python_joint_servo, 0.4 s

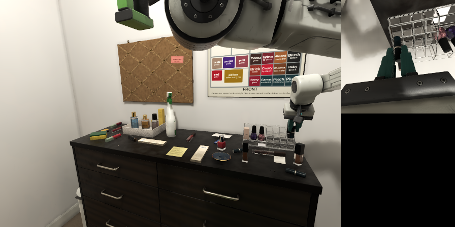R joints 70 81 -103 77 -102 46 -168, 907 -255 109, 50 0 -87, 0 100 0, 16. Torso joints 564. Base. Camera 16 -87 361, 88 43 -22, 43 -90 -5
arm.servo_j([1.222, 1.414, -1.804, 1.345, -1.782, 0.797, -2.936])
arm.gripper.move(0.016)
torso.move(0.564)
base.move(0.000, 0.000, 0.000)

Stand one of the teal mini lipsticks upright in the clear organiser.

arm.servo_j([1.218, 1.409, -1.810, 1.342, -1.793, 0.790, -2.926])
arm.gripper.move(0.009)
